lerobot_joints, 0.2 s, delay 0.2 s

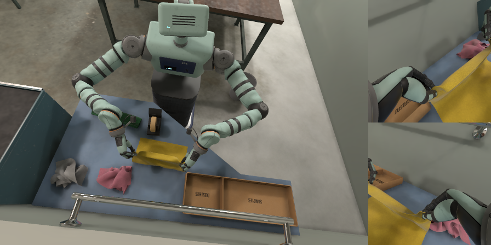R joints 66 60 -36 108 74 -67 83, 626 -132 110, 9 50 -86, 99 4 12, 0, tips 13 36 105, 18 43 106, 4 42 106. L joints 82 60 -58 103 74 -62 80, 636 94 93, 5 -35 -93, -98 18 -12, 0, tips 14 -35 103, 18 -47 105, 3 -47 104. Torso joints 118. Base. Camera 810 32 875, -44 5 -90, -11 99 11
{"right_j1.pos": 65.5, "right_j2.pos": 60.2, "right_j3.pos": -36.3, "right_j4.pos": 108.5, "right_j5.pos": 74.4, "right_j6.pos": -66.7, "right_j7.pos": 82.7, "right_grip.pos": 0, "right_thumb_x.pos": 12.7, "right_thumb_y.pos": 35.9, "right_thumb_z.pos": 105.1, "right_index_x.pos": 17.7, "right_index_y.pos": 42.8, "right_index_z.pos": 105.7, "right_middle_x.pos": 3.7, "right_middle_y.pos": 41.8, "right_middle_z.pos": 106.1, "left_j1.pos": 82.3, "left_j2.pos": 59.8, "left_j3.pos": -57.8, "left_j4.pos": 103.1, "left_j5.pos": 74.5, "left_j6.pos": -61.7, "left_j7.pos": 79.8, "left_grip.pos": 0, "left_thumb_x.pos": 13.5, "left_thumb_y.pos": -34.8, "left_thumb_z.pos": 103.3, "left_index_x.pos": 18.1, "left_index_y.pos": -47.3, "left_index_z.pos": 104.9, "left_middle_x.pos": 3.1, "left_middle_y.pos": -46.7, "left_middle_z.pos": 104.4, "t1.pos": 117.9, "forward.pos": 0.0, "left.pos": 0.0, "turn_left.pos": 0.0}

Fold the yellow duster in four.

{"right_j1.pos": 55.0, "right_j2.pos": 62.9, "right_j3.pos": -33.5, "right_j4.pos": 116.9, "right_j5.pos": 67.1, "right_j6.pos": -57.0, "right_j7.pos": 76.7, "right_grip.pos": 0, "right_thumb_x.pos": 13.8, "right_thumb_y.pos": 52.1, "right_thumb_z.pos": 99.1, "right_index_x.pos": 16.5, "right_index_y.pos": 31.7, "right_index_z.pos": 101.3, "right_middle_x.pos": 4.0, "right_middle_y.pos": 35.3, "right_middle_z.pos": 102.8, "left_j1.pos": 76.4, "left_j2.pos": 62.1, "left_j3.pos": -57.4, "left_j4.pos": 114.8, "left_j5.pos": 61.8, "left_j6.pos": -64.5, "left_j7.pos": 90.6, "left_grip.pos": 0, "left_thumb_x.pos": 14.6, "left_thumb_y.pos": -44.3, "left_thumb_z.pos": 99.7, "left_index_x.pos": 17.4, "left_index_y.pos": -39.6, "left_index_z.pos": 101.9, "left_middle_x.pos": 3.3, "left_middle_y.pos": -44.5, "left_middle_z.pos": 103.3, "t1.pos": 118.0, "forward.pos": 0.0, "left.pos": 0.0, "turn_left.pos": 0.0}
